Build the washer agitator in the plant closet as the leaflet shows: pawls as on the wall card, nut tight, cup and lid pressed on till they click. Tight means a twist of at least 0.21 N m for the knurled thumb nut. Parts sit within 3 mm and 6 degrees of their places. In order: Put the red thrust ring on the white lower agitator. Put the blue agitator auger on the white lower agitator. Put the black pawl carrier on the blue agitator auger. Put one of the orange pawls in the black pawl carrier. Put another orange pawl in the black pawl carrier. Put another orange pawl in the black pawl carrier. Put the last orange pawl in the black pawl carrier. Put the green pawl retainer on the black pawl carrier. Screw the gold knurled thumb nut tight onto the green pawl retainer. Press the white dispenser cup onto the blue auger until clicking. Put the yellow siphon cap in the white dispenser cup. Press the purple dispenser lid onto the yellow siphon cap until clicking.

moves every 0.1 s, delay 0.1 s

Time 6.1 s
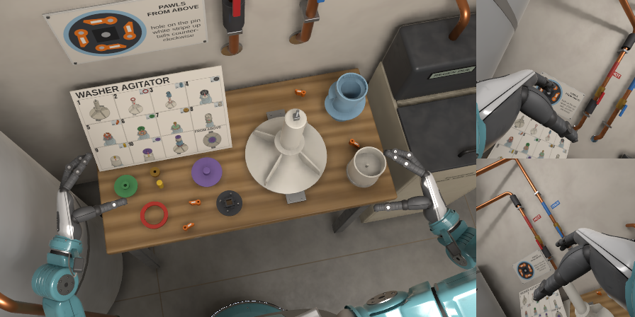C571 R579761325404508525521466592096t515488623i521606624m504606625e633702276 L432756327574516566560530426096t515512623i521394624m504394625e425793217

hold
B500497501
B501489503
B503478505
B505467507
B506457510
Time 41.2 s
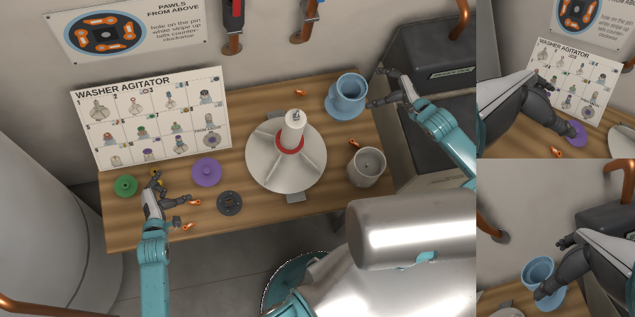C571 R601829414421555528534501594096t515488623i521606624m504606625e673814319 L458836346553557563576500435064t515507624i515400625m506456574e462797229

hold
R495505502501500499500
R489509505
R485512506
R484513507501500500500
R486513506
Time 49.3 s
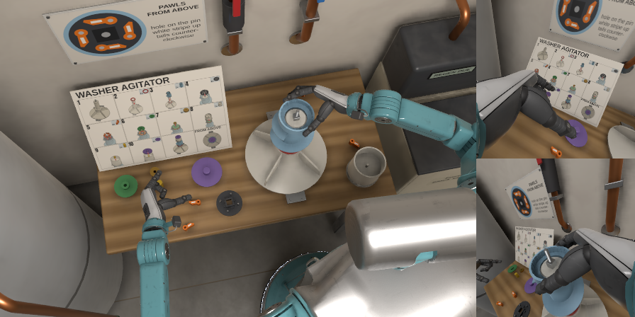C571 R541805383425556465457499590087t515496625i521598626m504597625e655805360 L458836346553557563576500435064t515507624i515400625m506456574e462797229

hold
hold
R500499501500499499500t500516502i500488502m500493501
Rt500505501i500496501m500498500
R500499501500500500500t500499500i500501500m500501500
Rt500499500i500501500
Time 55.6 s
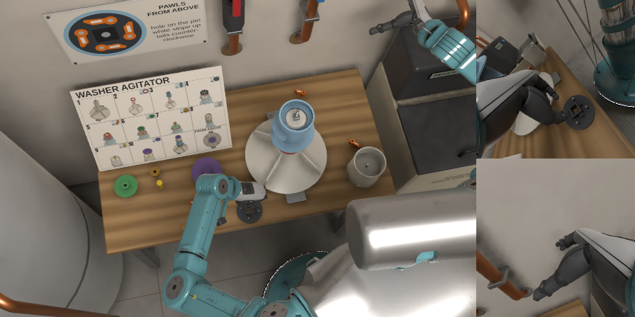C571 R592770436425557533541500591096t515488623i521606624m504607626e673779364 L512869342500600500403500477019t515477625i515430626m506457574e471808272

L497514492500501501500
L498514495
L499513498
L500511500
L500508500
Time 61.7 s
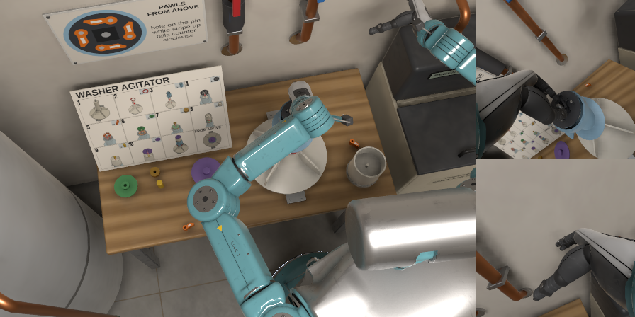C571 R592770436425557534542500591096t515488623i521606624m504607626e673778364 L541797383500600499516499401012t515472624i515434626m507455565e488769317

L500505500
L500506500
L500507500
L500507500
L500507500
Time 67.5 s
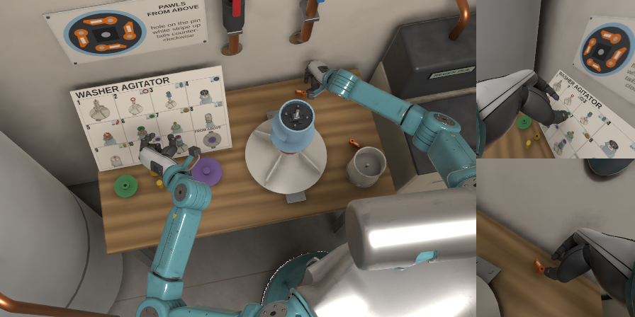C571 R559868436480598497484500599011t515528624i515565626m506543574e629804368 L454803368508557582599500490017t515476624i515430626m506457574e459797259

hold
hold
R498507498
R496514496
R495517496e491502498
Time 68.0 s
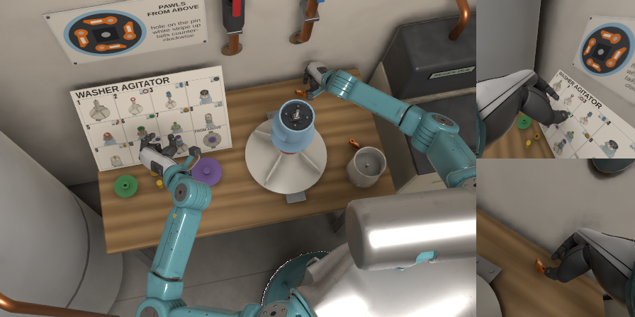C571 R558870435479598497484500599011t515528624i515565626m506543574e628805367 L454803368508557582599500490017t515476624i515430626m506457574e459797259

R497516498
R499514500
R500511500
R500506500
hold
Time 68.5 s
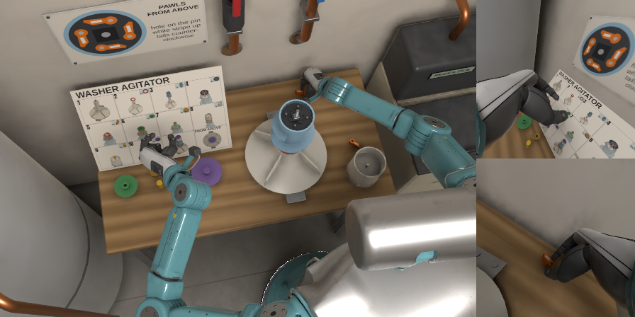C571 R557877435479598497484500599011t515528624i515565626m506543574e623806366 L454803368508557581599500490017t515476624i515430626m506457574e459797259

hold
Rt500503500i500497500
Rt500505500i500494500
Rt500505500
Rt500505500i501494500
Rt500504500i501494500
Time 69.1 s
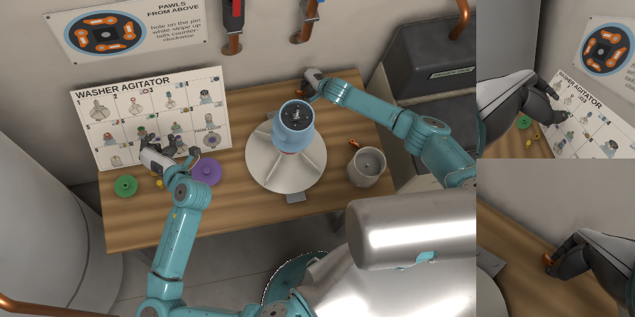C571 R558877435479598497484500599004t515532624i516560626m506543574e623806366 L454803368508557581599500490017t515476624i515430626m506457574e459797259

Rt500501499i500498499
Rt500503499i500496498m500500498
Rm500500497
Rt501506499i501495499
Rm500500497
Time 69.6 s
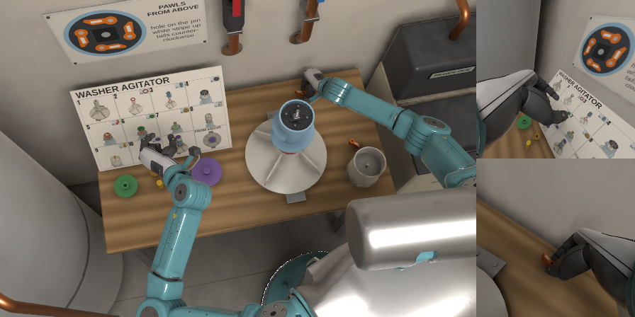C571 R558877435479598497484500599003t515533624i516558625m506543572e623806366 L454803368508557581599500490017t515476624i515430626m506457574e459797259

hold
hold
R500492500
R500483499500499500500
R501474497500495500500
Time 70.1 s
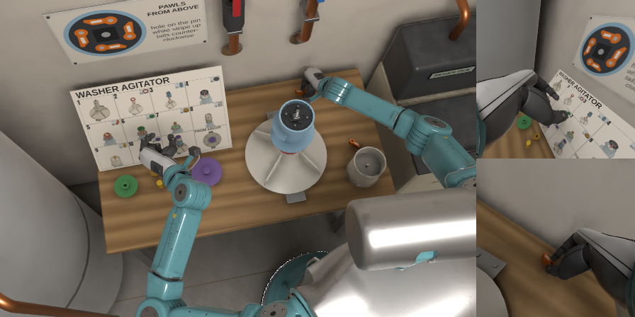C571 R558875435479598497484500599002t515534625i516558626m506544570e624806366 L454803368508557581599500490017t515476624i515430626m506457574e459797259

R502468494500490500500
R503457490500484500500
R504448485499479500500
R503443482499476500500
R502442480499475500500e527470514
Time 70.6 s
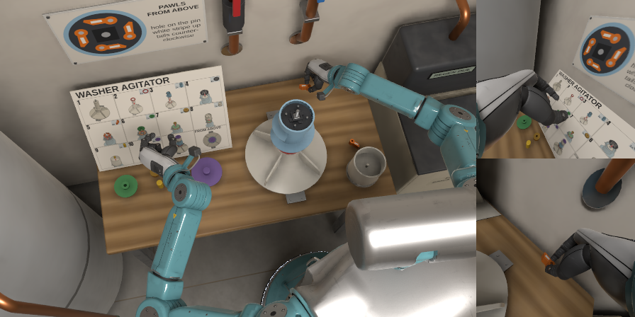C571 R559856430480598493463499593002t515534625i516558626m506544570e637800370 L454803368508557582599500490017t515476624i515430626m506457574e459797259

R500442479499475500500
R499443479499475500500
R497443477499474500500
R496443475499473500500
R493443473499473500500
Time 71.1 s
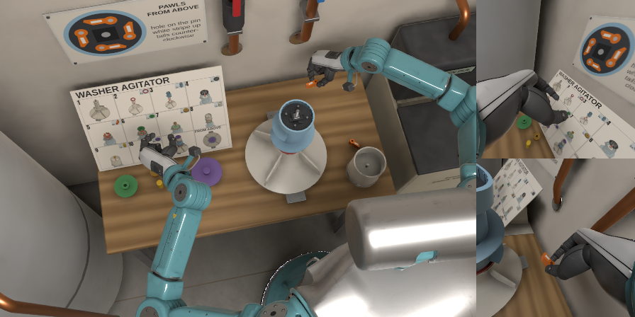C571 R558823417487598485423500564002t515534625i516558626m506544570e647786376 L454803368508557582599500490017t515476624i515430626m506457574e459797259

R491445472499472500500
R487447470499471500500
R484450468499469500500
R480455466499467500500
R476461465499466500500
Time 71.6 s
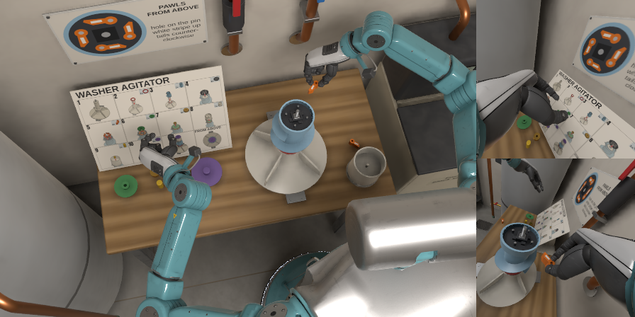C571 R554798403495598480403500522002t515534625i516558626m506544570e641776381 L454803368508557581599500490017t515476624i515430626m506457574e459797259

R473473466499466500500
R471486469500468500500
R473500475500472500500
R476508481500477500500
R481512488499483500500
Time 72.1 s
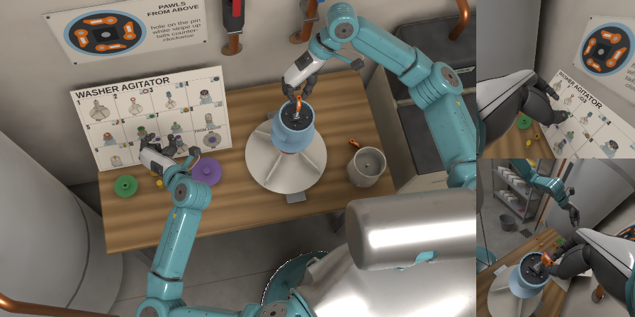C571 R540787387507598481407500464002t515534625i516558626m506544570e618770384 L454803368508557581599500490017t515476624i515430626m506457574e459797259

R487511493500489500500
R493507497500494500500
R498503499
hold
hold
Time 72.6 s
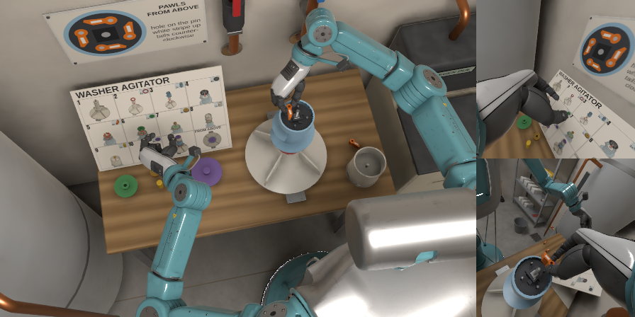C571 R534791384511598482415500447002t515534625i516558626m506544570e608770382 L454803368508557581599500490017t515476624i515430626m506457574e459797259

R499505501501503500500e504499501
R498510501501504500500
R499511501500503500500
R499511500
R499509500500501500500
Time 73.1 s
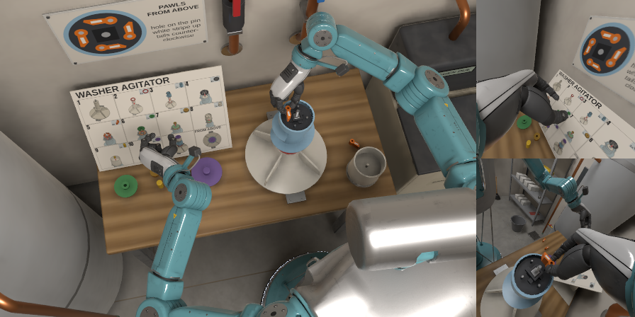C571 R534795384510598482413500451002t515534625i516558626m506544570e610771382 L454803368508557581599500490017t515476624i515430626m506457574e459797259

R500507500
R500506500
R500505500
R500505500
R500505501
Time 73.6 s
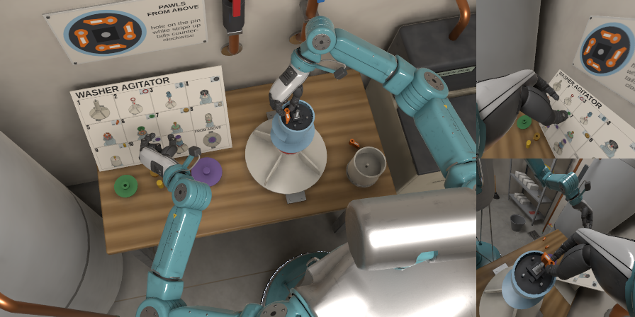C571 R534798384510598482413500451002t515534625i516558626m506544570e610773382 L454803368508557581599500490017t515476624i515430626m506457574e459797259

R500505501
R500504501
hold
hold
R500501500500499500500t500503499i500496499
Rt500501500i500499500
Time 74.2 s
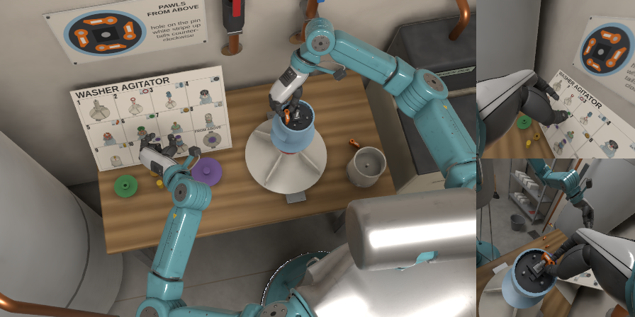C571 R534800384510598482413500451002t516534624i516558626m506544570e611774382 L454803368508557582599500490017t515476624i515430626m506457574e459797259

Rt500499500i500501500
R499500501500501500500t500498500i500501500
R499494501t500497500i500502500
R499487500
R498479500
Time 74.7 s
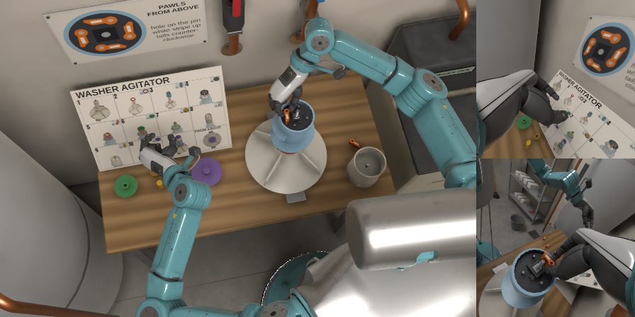C571 R533800385510598482413500451005t516532625i516560626m506544570e610774382 L454803368508557581599500490017t515476624i515430626m506457574e459797259

R496477500t500501500i500501499m500500502
R492481501
R489489502m500500502
R492495501m500500502
Rm500500502
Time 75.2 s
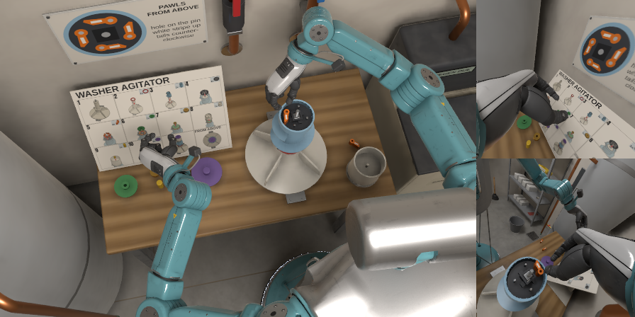C571 R530790385510598482413500451005t516532625i516561625m506544572e605768382 L454803368508557581599500490017t515476624i515430626m506457574e459797259

Rm500500502
hold
hold
R511497498500498500500t499496500i499504500
R525494495500496500500
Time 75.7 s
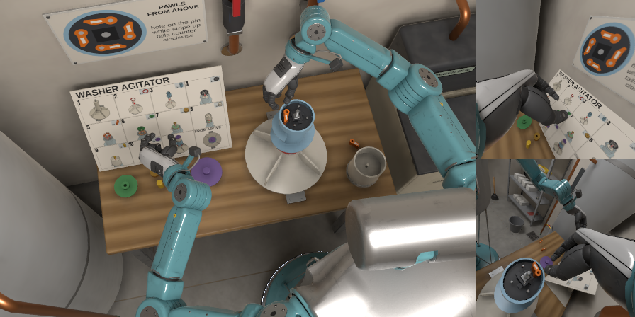C571 R530790385510598482413500451006t516532625i516562625m506544574e605768381 L454803368508557581599500490017t515476624i515430626m506457574e459797259

R541495493500493500500
R552501491500490500500
R556513492499487500500e545514503
R556526493499485499500e545516499
R550539496499485499500
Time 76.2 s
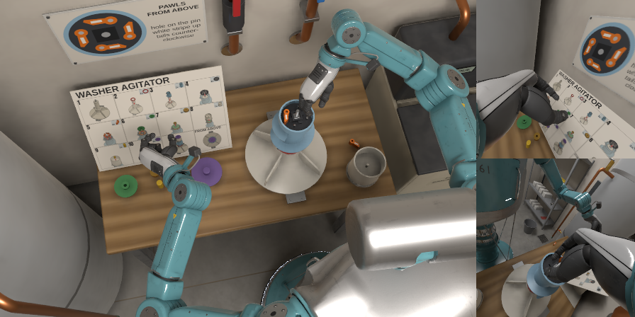C571 R554792381512598485422500437011t515528625i515565625m506544574e622773383 L454803368508557581599500490017t515476624i515430626m506457574e459797259

R543547498499485499500
R536553500499486499500
R531556503500486499500
R526560505500486500500
R523561506500487500500
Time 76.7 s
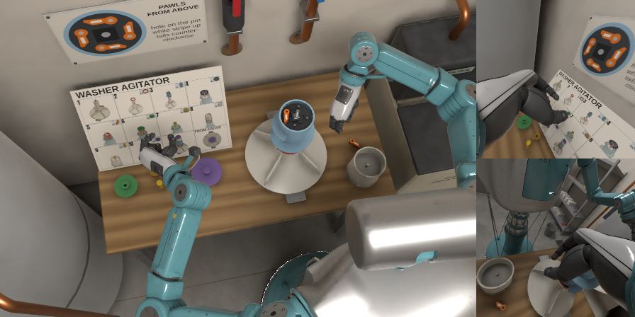C571 R574818380517598488441500419011t515528625i515565625m506544574e639784379 L454803368508557581599500490017t515476624i515430626m506457574e459797259

R521561507500487500500
R518561509500487500500
R516560510500486499500e490513494
R515558511501486500500e485511496
R513549511501487500500
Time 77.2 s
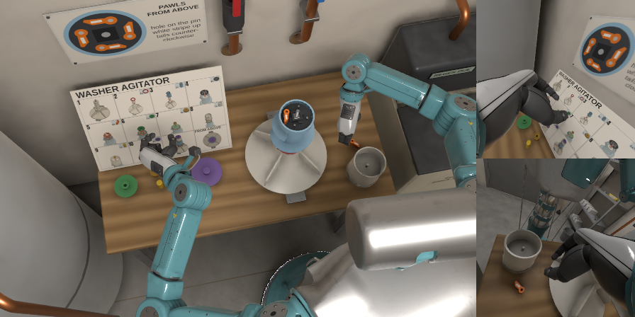C571 R585851385520598491462499407011t515528625i515565625m506544574e638793374 L454803368508557581599500490017t515476624i515430626m506457574e459797259

R512540509501489500500
R508529507501492500500
R505520506501494500500
R502510503
R501503501
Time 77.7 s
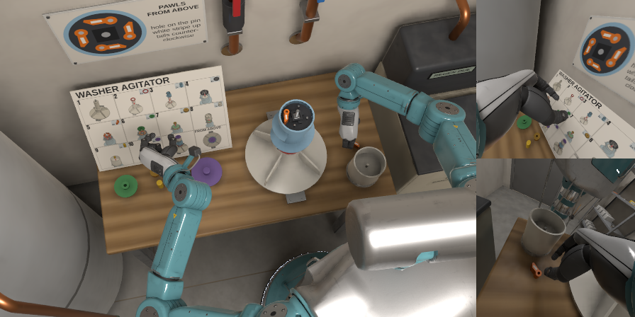C571 R589868389520598495477499403011t515528625i515565625m506544574e630797373 L454803368508557581599500490017t515476624i515430626m506457574e459797259

hold
hold
hold
R502504503500503500500
R505508506500506500500
R506511507500508500500
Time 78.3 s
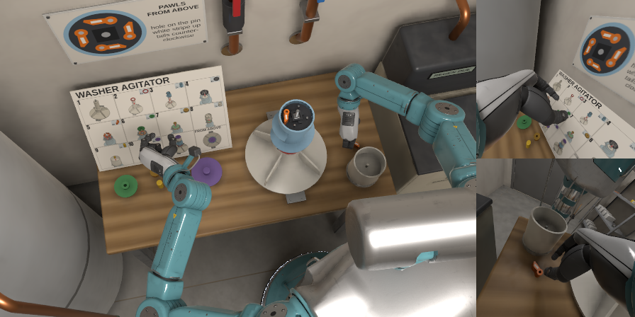C571 R590868389520598495476500403011t515528625i515565625m506544574e630798372 L454803368508557582599500490017t515476624i515430626m506457574e459797259

R506512506500508500500
R504513504500506500500
R503513502
R501511501
R500509500
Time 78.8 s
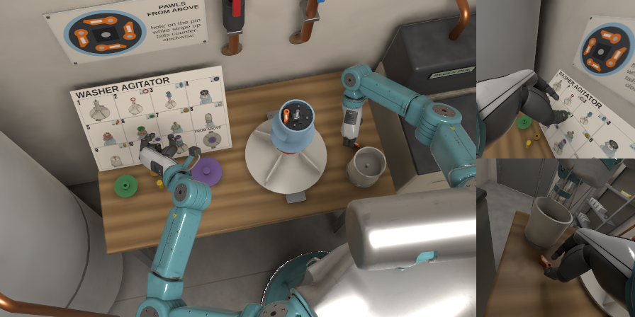C571 R592874392520598492465500406011t515528625i515565625m506544574e628799371 L454803368508557581599500490017t515476624i515430626m506457574e459797259

hold
hold
hold
Rt500506500i500495500
hold
Rt500506500
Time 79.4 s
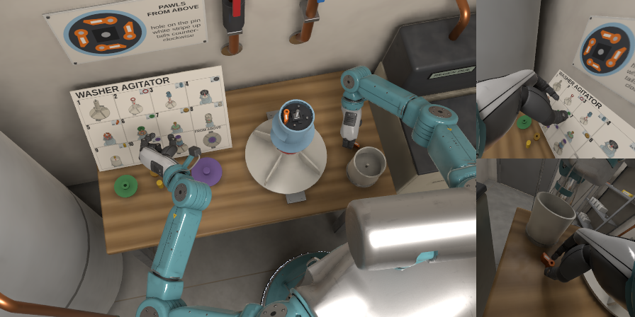C571 R592877392520598493466500406011t515528625i515565625m506544574e626800371 L454803368508557581599500490017t515476624i515430626m506457574e459797259

Rt500505500i500495500
Rt500505500i500495500
Rt500502499i500498499
Rt501503498i501497498m500500498
Rm500500497
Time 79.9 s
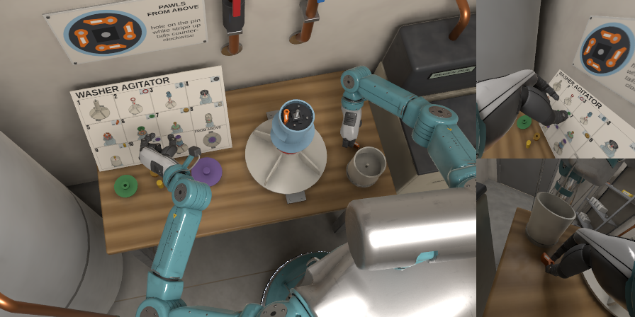C571 R592877392520598493466500406002t515534625i515560626m506544574e626800371 L454803368508557581599500490017t515476624i515430626m506457574e459797259

Rt501505499i501496499
Rt500505499m500500497
hold
hold
R500492500
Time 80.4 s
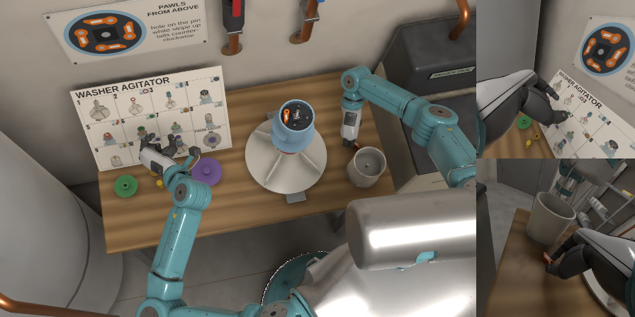C571 R592877392520598493466500406002t515535624i516560625m507544570e626800371 L454803368508557581599500490017t515476624i515430626m506457574e459797259

R500483500500501500500
R499476500500508500500
R496471500500517500500
R494463499500526500500
R492456499500533500500e543487500
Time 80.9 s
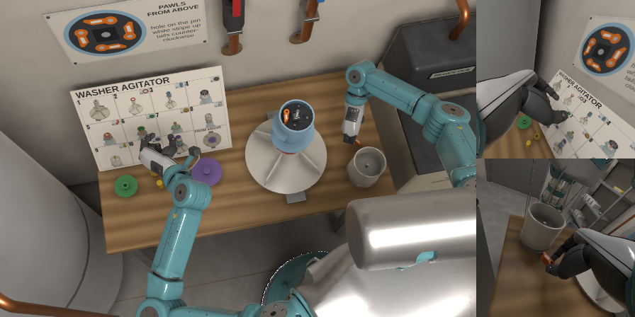C571 R592868392519598491455500411002t515535624i516560625m507544570e635798372 L454803368508557582599500490017t515476624i515430626m506457574e459797259

R490451499500536501500
R488449500499537501500
R486447500499538501500
R484445500499538501500
R481443500499538500500
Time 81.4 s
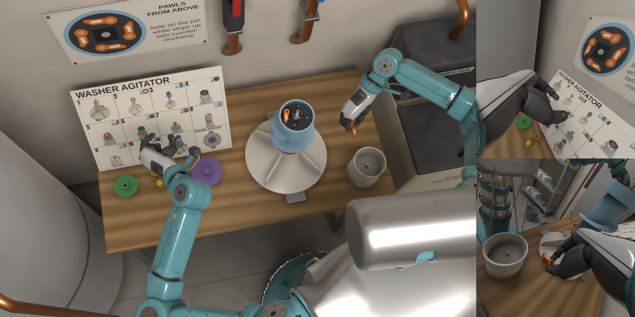C571 R586842391510598482410501456002t515535624i516560625m507544570e656790370 L454803368508557582599500490017t515476624i515430626m506457574e459797259

R478442501499538500500
R475443502500538501500
R472444501500537501500
R468446500499537501500
R463449500499538500500
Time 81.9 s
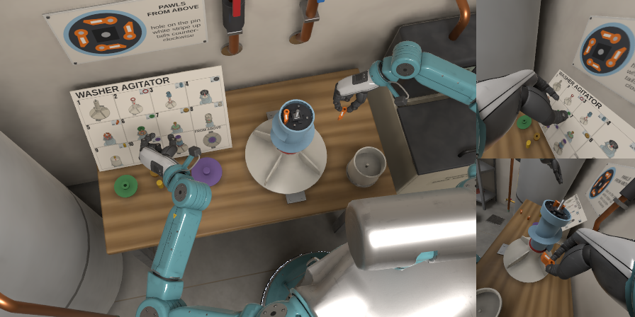C571 R575815392497598480401501516002t515535624i516560625m507544570e663780371 L454803368508557582599500490017t515476624i515430626m506457574e459797259

R459457498499537500500
R457465496500535501500
R460478494500531501500e448494516
R464488493500527501500e451494511
R471497494500520500500
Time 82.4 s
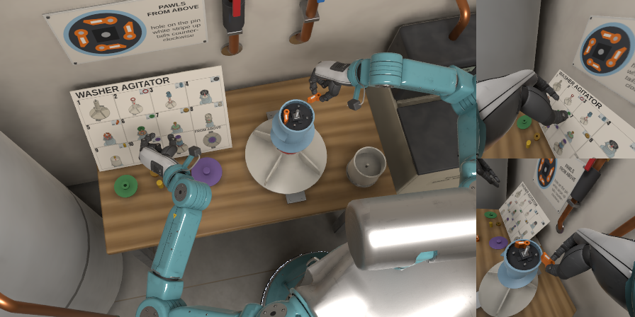C571 R552791391485598486435500576002t515535624i516560625m507544570e642776381 L454803368508557581599500490017t515476624i515430626m506457574e459797259

R479502494500513500500
R489503496500506500500
hold
hold
hold
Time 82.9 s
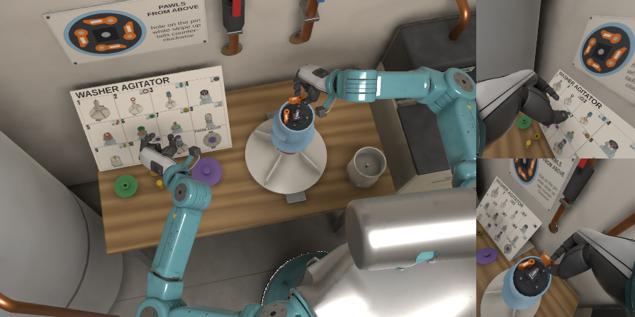C571 R543791389482598490452500588002t515535624i516560625m507544570e629776383 L454803368508557581599500490017t515476624i515430626m506457574e459797259

R500501500500500500500
R501503500500502500500
R501506500500504500500
R501509499500504500500
R501511499500503500500
R501510500500502500500
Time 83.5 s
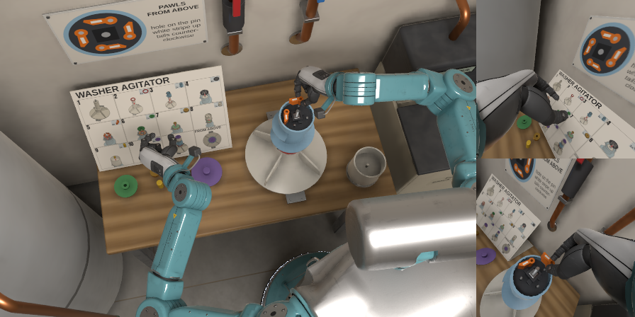C571 R543793389481598491456500590002t515535624i516560625m507544570e629777382 L454803368508557581599500490017t515476624i515430626m506457574e459797259

R501509500
R500508500
R500507500
R500505500
R500505500
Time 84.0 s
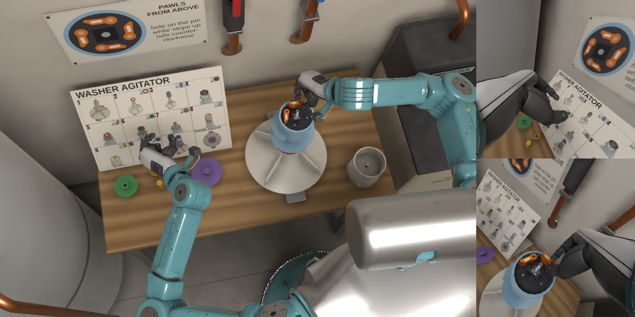C571 R543798389481598491458500591002t515535624i516560625m507544570e630780381 L454803368508557581599500490017t515476624i515430626m506457574e459797259

R499505500
R499505500
R499504500
hold
hold
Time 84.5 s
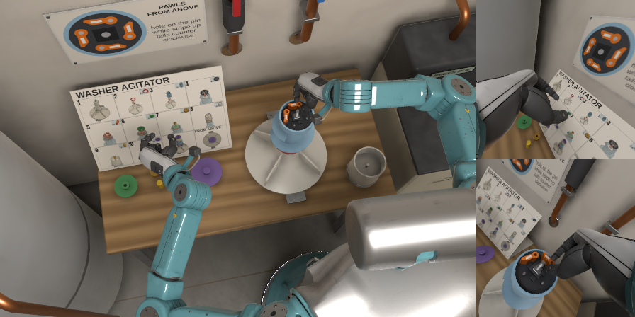C571 R543800389481598491458500591002t515535624i516560625m507544570e630781381 L454803368508557581599500490017t515476624i515430626m506457574e459797259

Rt501503499
R500501501t500501500i500499500
Rt500499500i500501500
R500500501t500499500i500501500
R500494501t500498500i500502500
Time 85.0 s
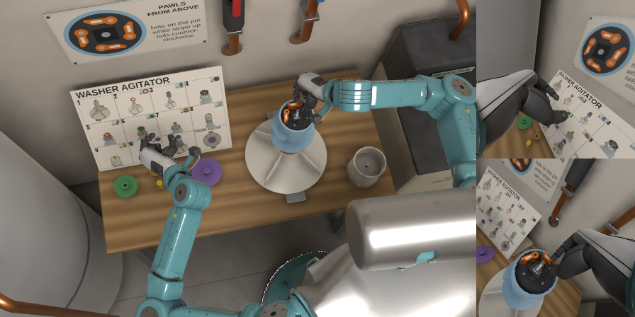C571 R543800389481598491458500591003t516534624i516560626m507544570e630781381 L454803368508557582599500490017t515476624i515430626m506457574e459797259

R500487501t500498500i500502500
R500479501
R501476503t500498500m500500502
R502481508
R503489512i499500500m500500502
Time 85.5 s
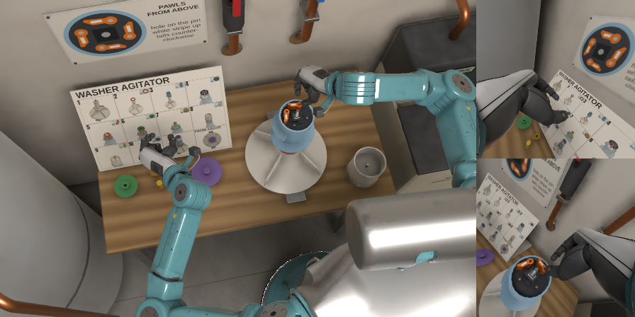C571 R543792390481598491457500591006t515532624i516562626m507544571e628777382 L454803368508557582599500490017t515476624i515430626m506457574e459797259

R503496509m500500502
hold
Rm500500502
hold
hold
R509499508499505504500 L504504496494505501500t500498500i500502499
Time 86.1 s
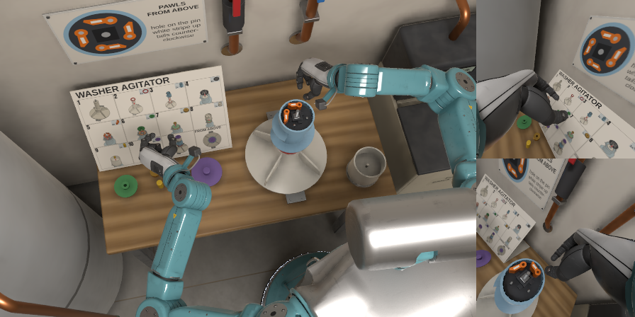C571 R544790393481598491458500591007t515531624i515562626m507544574e629775383 L454803368508557581599500490017t515476624i515430626m506457574e459797259

R520497518497510508500 L507510491488511502500t500496499i501506498m500500499
R533495527495516513500e542503494 L508523482483517503500t500498500i500504500m500500501
R541492531495521517500e552502490 L506538474479521505500i500501500m500500501
R547489533496524520500 L505550470478522507500t500496500i500503500m500500499
R550486533497526522500 L504555471479522508500t500499500i500501500m500499500
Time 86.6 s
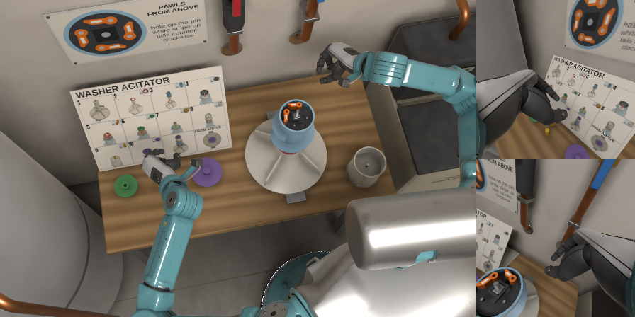C571 R558787405458591493483499599007t515531624i515562626m507544574e645777380 L457816359522578559593501464013t515474624i515434625m506457574e455791252

R550483534499526523500 L505559475480521510500t500499500i500502500
R547481535501525522500 L505560479481521512500t500495499i500505499m500500498e501501497
R543480536503522519500 L508562484482522513500t500500501i500499500m500500501e503506506
R538481536504519516500 L510559490483522514500t500501500i500498500m500500501e506511513
R531484533504515512500 L512552495485520515500e508515517
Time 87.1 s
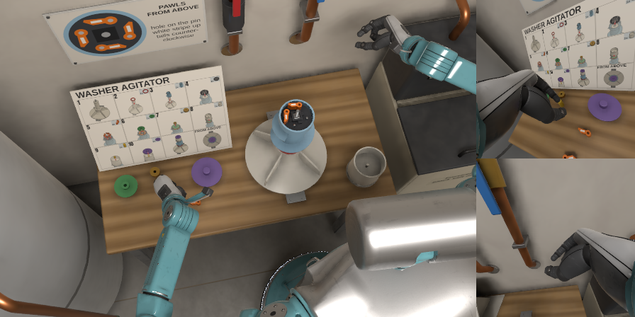C571 R582776424429568520526500596007t515531624i515562626m507544574e671774367 L460849346518596520572500431008t515470624i516437625m506456573e454791247

R524487528503511509500 L512543499488517514500t500501500
R517491521502508506500 L510532502491513511500
R511494515502505504500 L508521503494509508500
R505497508 L504511502
hold
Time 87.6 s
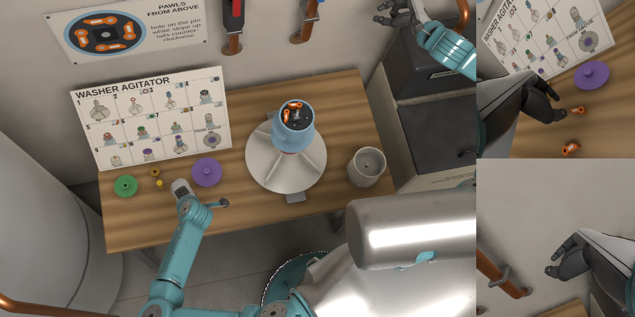C571 R592771436425557534541500591007t515531624i515562626m507544574e677771363 L465867345500600500553500415011t515472624i516435625m506456575e459798256

R500499500500501500500 L500501499500500500500
hold
hold
L506503500
L512508500500501500500
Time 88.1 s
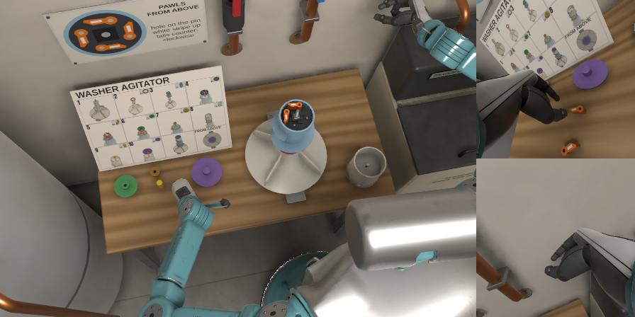C571 R592770436426557535542500591007t515531624i515562626m507544574e677771364 L465867345500600500552500415011t515472624i516435625m506456575e459798256

L516511500500502500500
L516513499
L511514499500501500500
L506515500
L502513500
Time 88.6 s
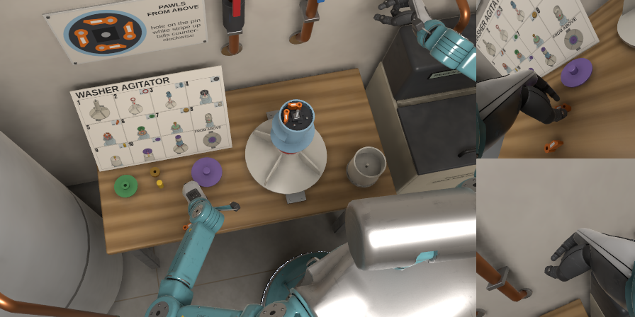C571 R592770436426557535542500591007t515531624i515562626m507544574e677771364 L472874345500600500551500414011t515472624i516435625m506456575e462802257

L501509500
L500504500
L500502500
hold
Lt500497500i500501500
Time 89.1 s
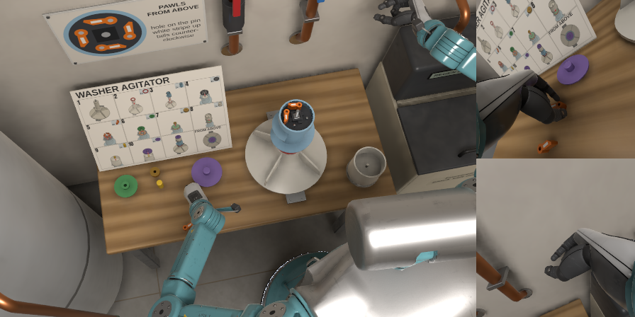C571 R592770436426557535542500591007t515531624i515562626m507544574e677771364 L472877345500600500550500414011t515472624i516435625m506456575e464804257

Lt500495500i500503500
Lt500495500
Lt500495500i500503500
Lt500496500i500503500
Lt500496500i500503500
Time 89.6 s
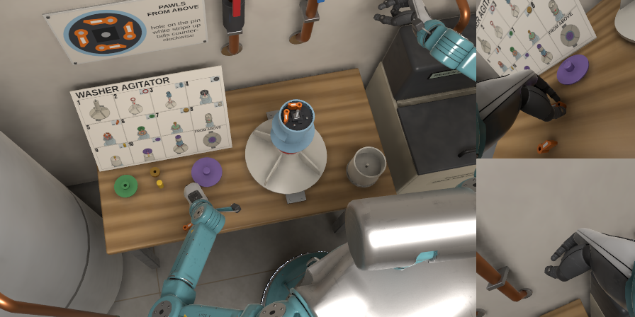C571 R592770436426557535542500591007t515531624i515562626m507544574e677771364 L472877345500600500550500414004t515466624i516438625m506456575e464804257

Lt500495500i500504500
Lt500498499i500501499m500500499
Lt500497499i500502499m500500497
L500500500
Lt500496499i500504500m500500497
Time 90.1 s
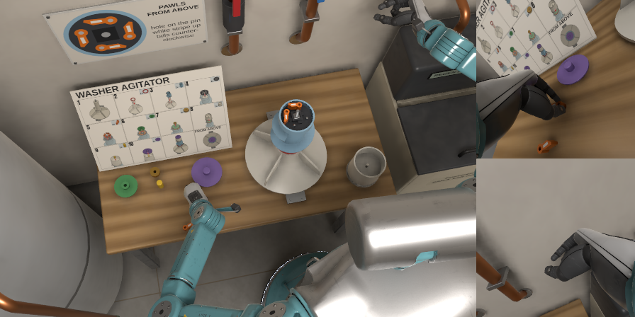C571 R592770436426557535542500591007t515531624i515562626m507544574e677771364 L472877345500600500550500414002t515464624i515439625m506456573e464804257

Lm500500497
hold
hold
L500492500
L501483501
